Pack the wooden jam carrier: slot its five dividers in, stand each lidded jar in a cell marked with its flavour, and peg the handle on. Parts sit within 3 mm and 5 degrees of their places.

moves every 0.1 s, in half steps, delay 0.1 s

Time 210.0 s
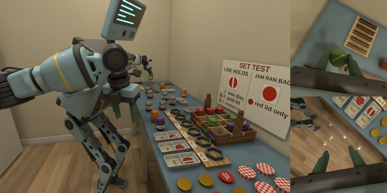C518 R482555372509598518590499456055e404523354 L522577702545587522543500410047e444537637

L543490397
L544490395
L542490396
L542490396e504498501
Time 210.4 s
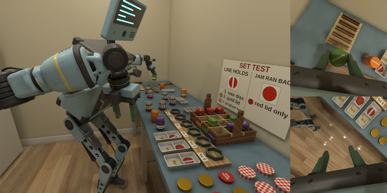C518 R482555372509598518590499456055e404523354 L532574680546586522543500410047e437536635

L543490397
L545488397
L543488399
L542488396e535492509
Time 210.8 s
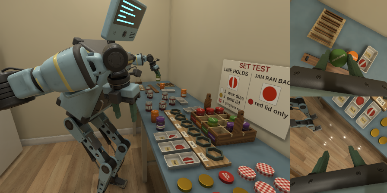C518 R482555372509598518590499456055e404523354 L539572660546586522543500409047e438534636

L543490397e543494510
L543490399e552494509
L543490399499500502500e560496510
L543488397
